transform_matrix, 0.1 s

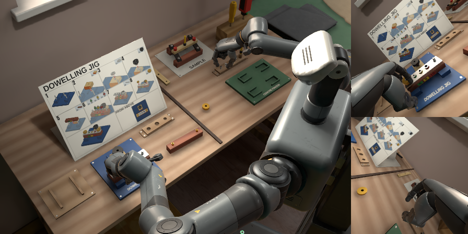R 442 -401 124, 0 0 -100, 100 6 0, 14, tips 17 25 123, 25 67 125, 6 44 75, -13 40 67. L 530 211 88, 1 0 -100, -92 39 -1, 21, tips 16 -20 123, 26 -72 125, 6 -44 75, -13 -40 66. Base. Camera 55 770 1226, 29 -58 -76, -89 -46 1
right matrix: -0.055 0.998 0.001 0.442 0.998 0.055 0.001 -0.401 0.001 0.001 -1.000 0.124; gripper: 0.014; thumb: 0.017 0.025 0.123; index: 0.025 0.067 0.125; middle: 0.006 0.044 0.075; ring: -0.013 0.040 0.067
left matrix: -0.386 -0.923 0.008 0.530 -0.923 0.386 0.004 0.211 -0.007 -0.005 -1.000 0.088; gripper: 0.021; thumb: 0.016 -0.020 0.123; index: 0.026 -0.072 0.125; middle: 0.006 -0.044 0.075; ring: -0.013 -0.040 0.066
base: 0.000 0.000 0.000

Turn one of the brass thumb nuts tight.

right matrix: -0.055 0.998 0.001 0.442 0.998 0.055 0.000 -0.400 0.000 0.001 -1.000 0.125; index: 0.026 0.067 0.125; middle: 0.006 0.044 0.074; ring: -0.013 0.040 0.066
left matrix: -0.386 -0.922 0.005 0.537 -0.922 0.386 0.001 0.242 -0.002 -0.004 -1.000 0.084; gripper: 0.020; index: 0.026 -0.071 0.125; middle: 0.006 -0.044 0.074
base: 0.000 0.000 0.001
